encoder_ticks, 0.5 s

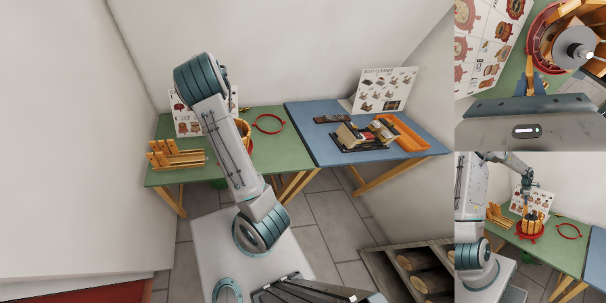R joints -23 38 -36 89 24 61 46, 619 -11 226, 0 0 -100, -91 -41 0, 13. Torso joints 559. Base. Camera -6 127 762, 57 -19 -80, -32 -95 0
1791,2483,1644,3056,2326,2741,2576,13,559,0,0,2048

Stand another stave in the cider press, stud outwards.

1840,2526,1546,3032,2404,2780,2820,0,559,0,0,2048
